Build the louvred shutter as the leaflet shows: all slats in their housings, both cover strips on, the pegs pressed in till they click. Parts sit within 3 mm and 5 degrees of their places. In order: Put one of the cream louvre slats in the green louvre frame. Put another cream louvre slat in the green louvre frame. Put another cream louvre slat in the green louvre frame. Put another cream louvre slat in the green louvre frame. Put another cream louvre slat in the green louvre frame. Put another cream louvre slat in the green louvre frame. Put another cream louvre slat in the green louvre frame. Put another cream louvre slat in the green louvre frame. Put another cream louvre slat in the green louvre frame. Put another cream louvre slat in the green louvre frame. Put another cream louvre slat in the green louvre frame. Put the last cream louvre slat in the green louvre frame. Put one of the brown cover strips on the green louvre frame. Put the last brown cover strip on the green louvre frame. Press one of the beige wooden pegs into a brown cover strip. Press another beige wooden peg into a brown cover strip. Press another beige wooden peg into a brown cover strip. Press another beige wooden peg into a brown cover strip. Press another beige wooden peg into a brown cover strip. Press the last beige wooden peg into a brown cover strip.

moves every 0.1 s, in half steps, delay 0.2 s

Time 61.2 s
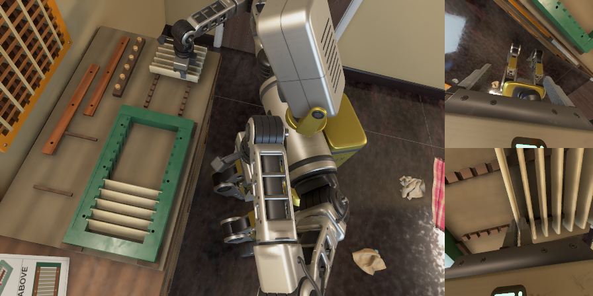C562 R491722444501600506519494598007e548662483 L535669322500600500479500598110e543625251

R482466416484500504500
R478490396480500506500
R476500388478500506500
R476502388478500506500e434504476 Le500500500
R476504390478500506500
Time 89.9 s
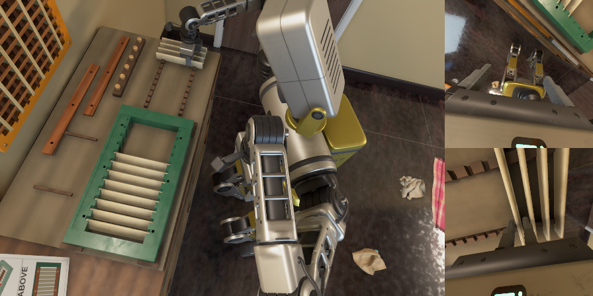C562 R495727465501600506519494598018e562660484 L535669322500600500479500598110e543625251

hold
R500496500
R500478498
R498454494
R496434482498500500500
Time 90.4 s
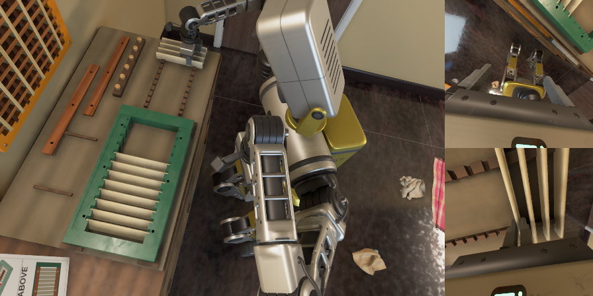C562 R495727465501600506519494598007e562660484 L535669322500600500479500598110e543625251

R492426464494500502500
R486448432488500504500
R480478406482500504500
R476496394478500504500
R476502392478500506500
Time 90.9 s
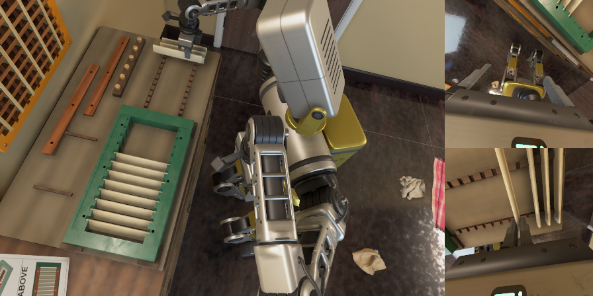C562 R493712456499600502519499598007e560660484 L535669322500600500479500598110e543625251

R478504392478502506500
R478504392476502506500
R476502392476500508500
R478502392478500508500
R478502392478500506500
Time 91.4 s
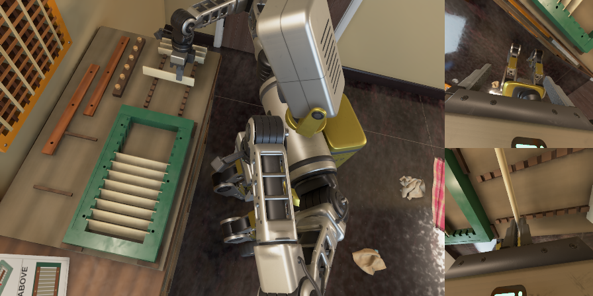C562 R487712427494598482519519596007e546662483 L535669322500600500479500598110e543625251

R476502392478500506500e436506480
R476500394478500506500e436502474 Le498496498
R478500394478500508500
R476500394478502508500
R476502394478502506500
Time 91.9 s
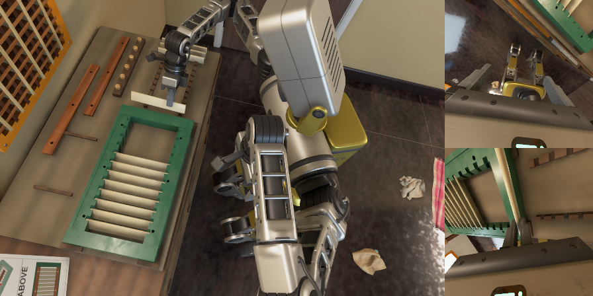C562 R481712398489592463518539591007e528664478 L535669322500600500479500598110e542624251

R478506402480500506500
R480512414482500506500e448516458
R486520438e462510470
R492522464496500502500
R496514486498500502500
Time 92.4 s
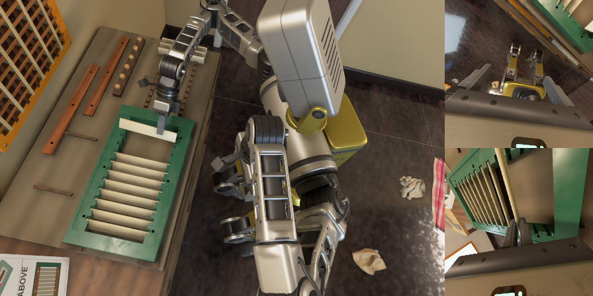C562 R475714371484583447516555582007e512669467 L535669322500600500479500598110e542625251

hold
hold
hold
hold
R498508496
R496514490502500500500
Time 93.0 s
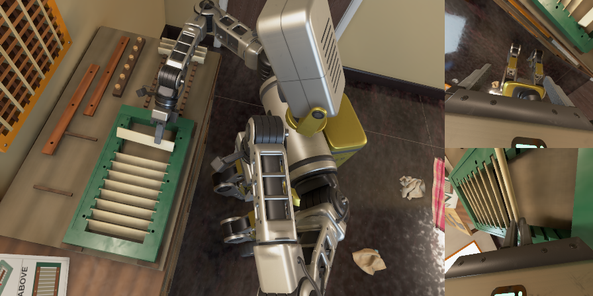C562 R474717367483582445515557580007e509670465 L535669322500600500479500598110e543625251

R498516488
R500512492
R504508496
R508504498
R508502498500498498500
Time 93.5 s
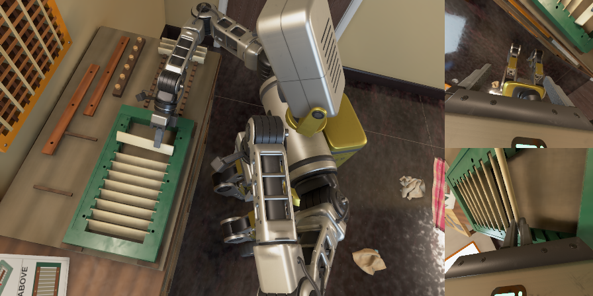C562 R474720364483582445515557581007e507672463 L535669322500600500479500598110e543625251

R502502498498496494500
R500504496498494492500
R500508494500496494500
R498514490
R496522486
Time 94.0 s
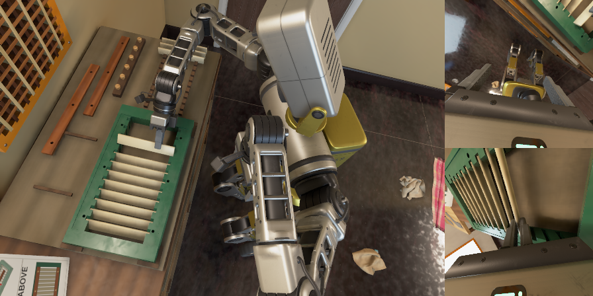C562 R475721364488582444515557581007e506672462 L535669322500600500479500598110e543625251

R494526484
R496524484
R498520486500500500500
R498512490
R498506496
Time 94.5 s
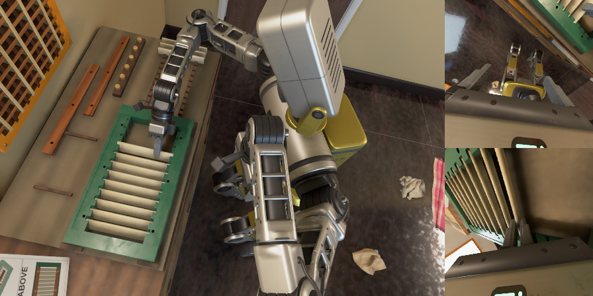C562 R474726360489582444515557581007e504675459 L535669322500600500479500598110e543625251

hold
hold
R500500500500500500511
hold
hold
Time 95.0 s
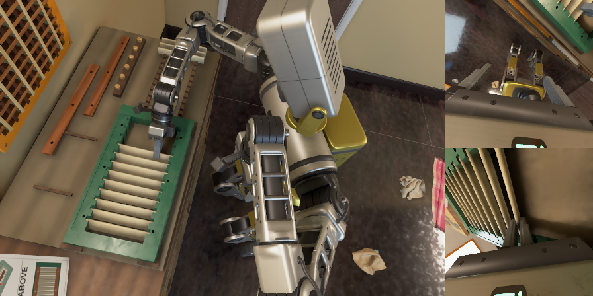C562 R474728359489582444515557581009e503676458 L535669322500600500479500598110e543625251

hold
R500496502
R502480514
R506464530
R512454556504500500500
R514454578508500498500
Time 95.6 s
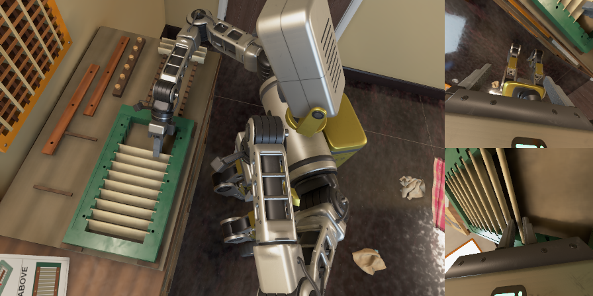C562 R474725361489582444515557581018e504675459 L535669322500600500479500598110e543625251

R518470596514500496500
R522486606518500496500
R524496610520498496500
R522498612522498496500
R522498612522500494500
